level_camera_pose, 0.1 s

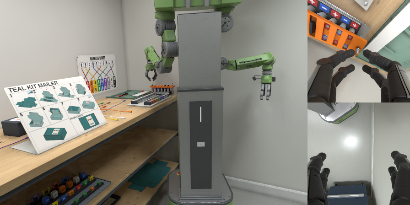R 761 333 1509, 0 100 0, 51 0 86, 126, tips 18 -74 147, 18 74 147, -18 74 147, -18 -74 147. L -31 224 1977, 0 95 32, -99 3 -10, 15, tips 18 16 146, 18 -16 147, -18 -16 147, -18 16 146. Base. Camera 370, -1 22 98, 100 5 0
R690583627500600500551500586126t500500500i500500500m500500500r500500500 L492556744500595532401503490015t500500500i500500500m500500500r500500500 B500500500

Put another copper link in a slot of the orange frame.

L476558747492595529406503465016
